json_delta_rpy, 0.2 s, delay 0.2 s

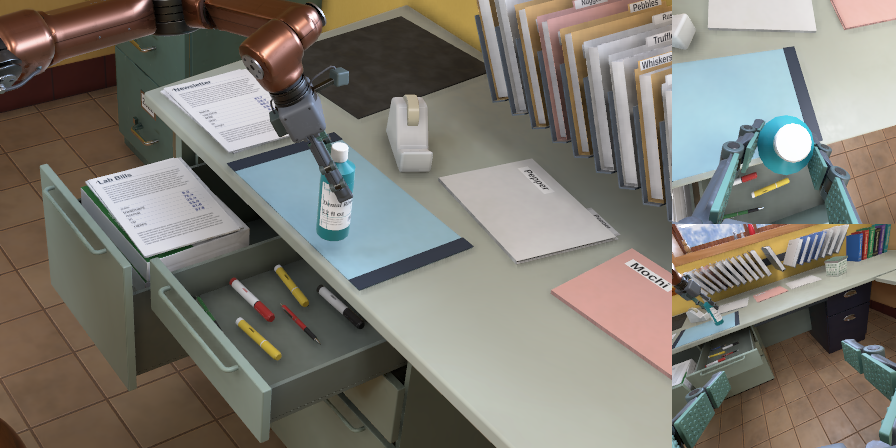R 642 -91 1023, 24 90 -35, 97 -25 1, 138. L 429 704 908, 25 40 -88, 86 -51 1, 55. Camera 1644 -311 1942, -62 52 -58, 60 80 7

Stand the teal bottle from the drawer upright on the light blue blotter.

{"left": {"position": {"x": -10.4, "y": 20.3, "z": -8.9}, "rotation": {"roll": 0.0, "pitch": -0.3, "yaw": 0.8}, "grip": 0.37}}
